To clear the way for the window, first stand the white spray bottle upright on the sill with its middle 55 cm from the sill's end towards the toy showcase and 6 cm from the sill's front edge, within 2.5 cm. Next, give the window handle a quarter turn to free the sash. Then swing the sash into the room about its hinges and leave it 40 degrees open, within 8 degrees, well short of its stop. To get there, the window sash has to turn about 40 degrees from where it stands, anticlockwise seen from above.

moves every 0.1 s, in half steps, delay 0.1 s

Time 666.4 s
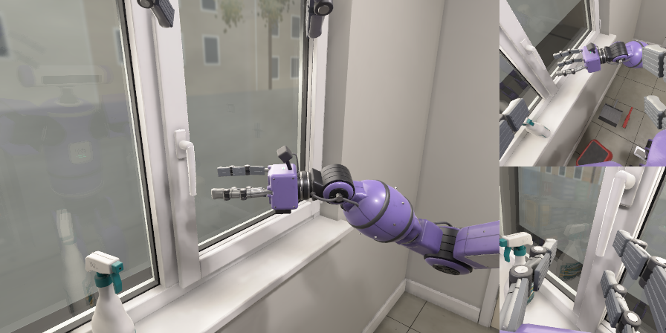C517 R484561416401503513513502599063e616602411 L496485333514555582599495486128e467522241

R508506525504514515500
R506504515502508510500e492538463
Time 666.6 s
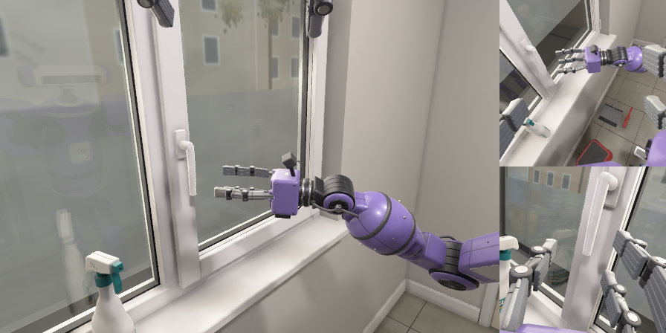C517 R485562419402496519519500598063e617609406 L496485332514555582599495486128e467522241

R501502506501504506500e492524475
R500502502500502502500
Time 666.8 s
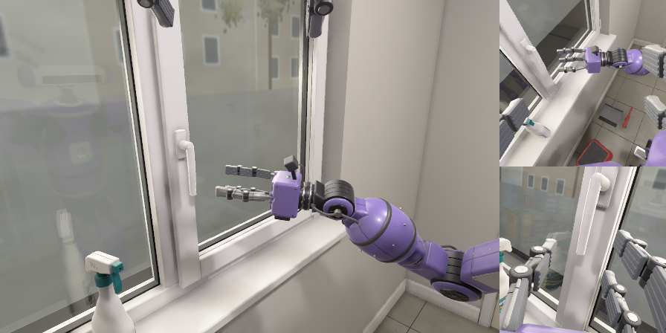C517 R486562420403492522522500598063e616613402 L496485332514555582599495486128e467522241

hold
hold
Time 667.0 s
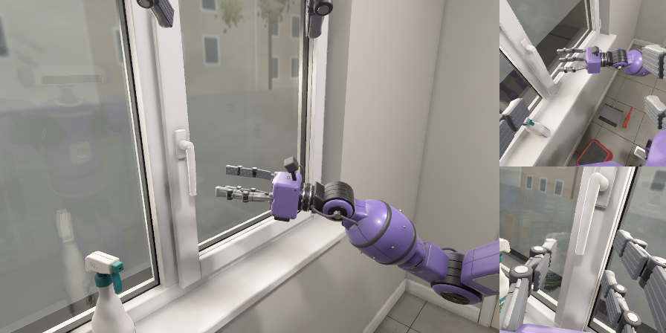C517 R486562420403492522522500598063e616614401 L496485332514555582599495486128e467522241

R490500501
R478498502500502500500e467510486
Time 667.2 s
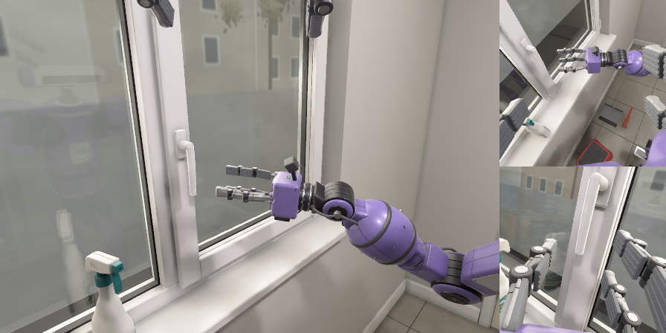C517 R486562421403492522522500597063e616614401 L497485332514555582599495486128e467522241

R462496506500504500500
R449496509500506500493e438510475
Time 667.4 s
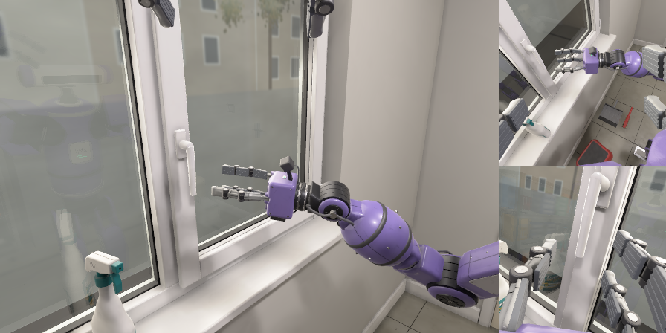C517 R483562421403492523523500597063e613614400 L497485333514555582599495486128e467522241

R443494511500506502500
R443496511500504502486
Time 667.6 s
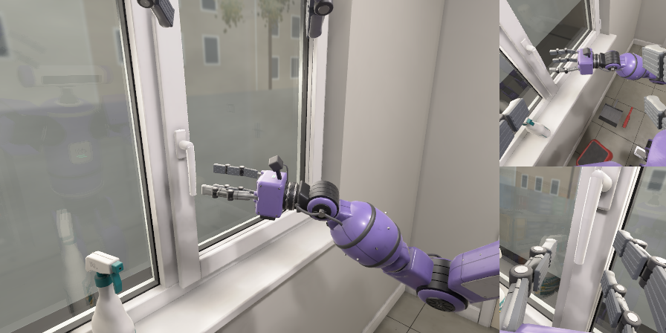C517 R476561422404492525525500597063e606615398 L496485332514555582599495486128e467522241

R449496511
R457496511500500500493
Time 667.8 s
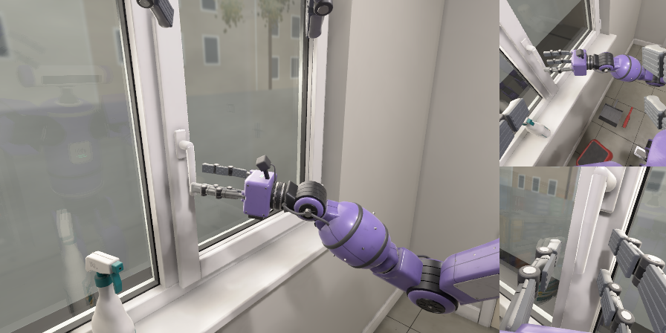C517 R470561424404491526526500597049e599615396 L496485332514555582599495486128e467522241

R469498508
R481498505
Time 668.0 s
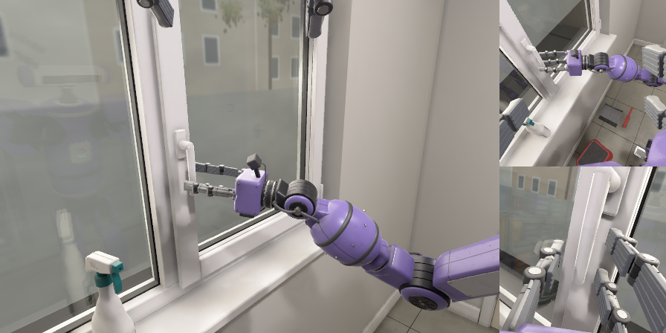C517 R466561425404491526526500597046e595613397 L496485333514555582599495486128e467522241

hold
hold
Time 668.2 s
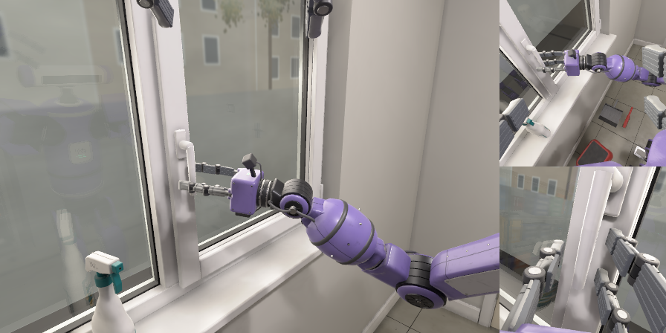C517 R464560425404491526526500597046e593612397 L496485332514555582599495486128e467522241

R500500500500500500460
R500500500500500500460
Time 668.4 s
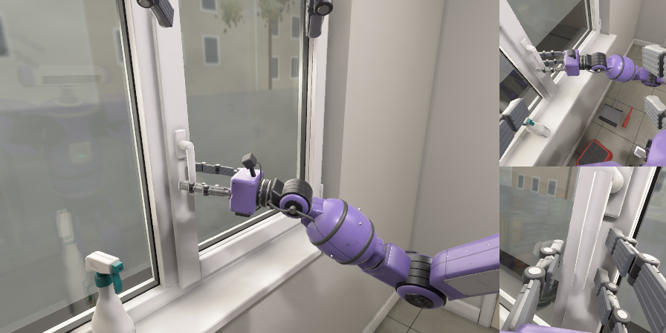C517 R464560425404491526526500597044e593612397 L496485332514555582599495486128e467522241

R500500500500500500462
hold
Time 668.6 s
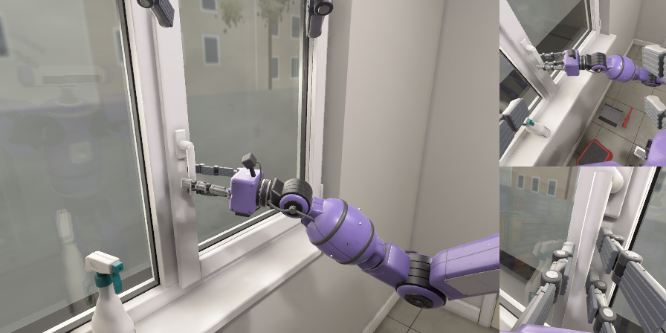C517 R464560426404491526526499596016e593612397 L496485333514555582599495486128e467522241

hold
hold
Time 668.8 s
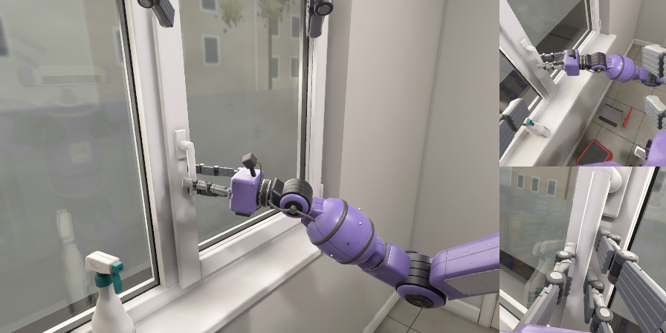C517 R464560426404491526526499597016e593612397 L497485333514555582599495486128e467522241

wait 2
R503500503505500495500
R508500508512500489500
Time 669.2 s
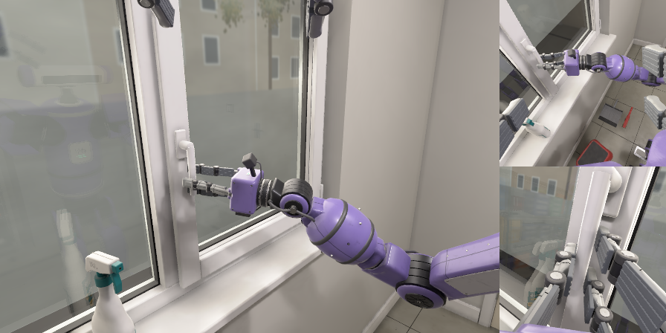C517 R464560426404491526526499597016e593612397 L497485333514555582599495486128e467522241

R515498517521502478500
R523498525532502471500
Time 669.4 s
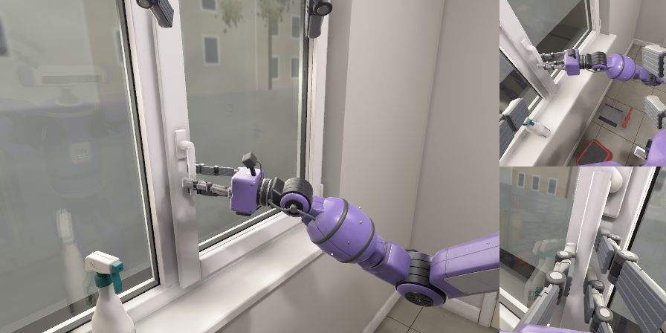C517 R464560425404493526526498597016e593611398 L496485332514555582599495486128e467522241

R529494532537500468500
R529492534539500467500
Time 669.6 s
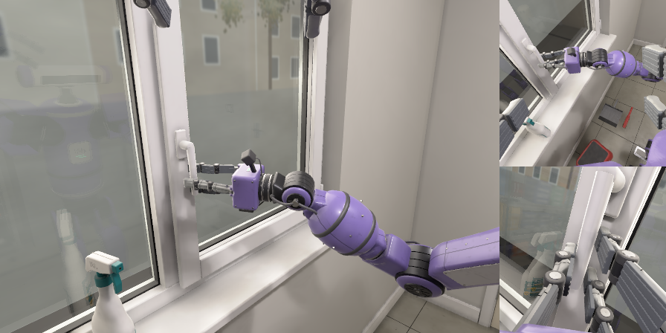C517 R465560427403499526526490596017e595607403 L496485332514555583599495486128e467522241

R529488532540502469500
R527486532540502469500e530422558
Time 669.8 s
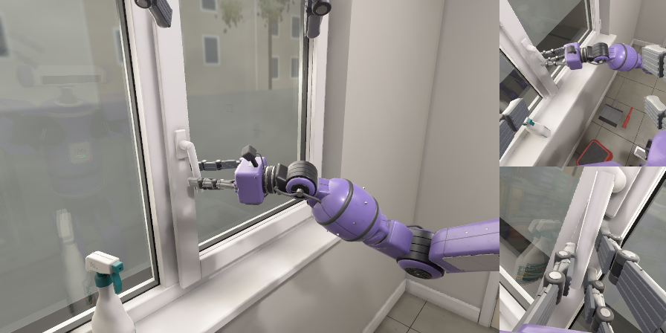C517 R468560429403507525523477595017e599600410 L496485332514555582599495486128e467522241

R526482530540502469500e527418555
R526480530540500469500
